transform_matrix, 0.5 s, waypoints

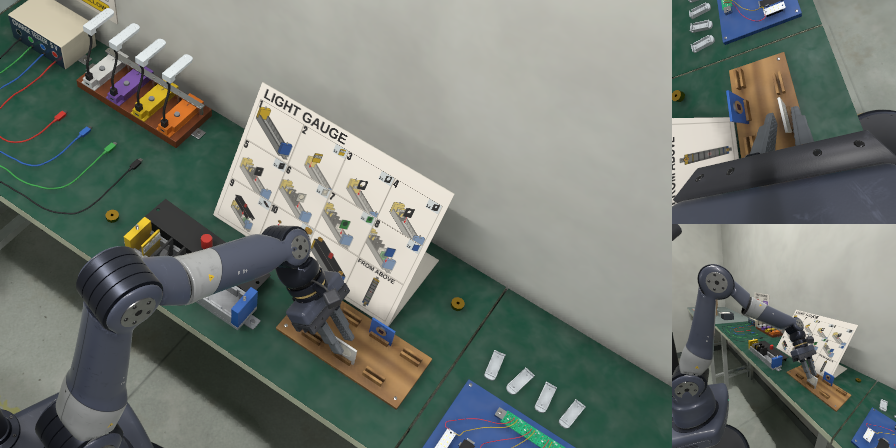R 526 -82 63, 23 -57 -79, -92 -38 0, 24. Base. Camera -32 -671 1536, 38 45 -81, 84 -54 9
matrix: 0.305 -0.923 0.234 0.526 -0.726 -0.384 -0.570 -0.082 0.616 0.004 -0.787 0.063; gripper: 0.024
base: 0.000 0.000 0.000

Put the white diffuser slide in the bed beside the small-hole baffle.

matrix: 0.304 -0.923 0.235 0.528 -0.726 -0.384 -0.570 -0.089 0.617 0.003 -0.787 0.053
